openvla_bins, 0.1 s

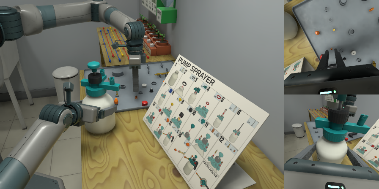R -165 43 905, 28 -9 96, 95 16 -27, 117. L -28 -33 1089, 1 86 51, -1 -51 86, 25. Base. Camera 593, 0 -86 -51

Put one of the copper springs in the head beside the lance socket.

128 128 128 128 128 128 214 128 133 130 128 128 128 50 128 128 128
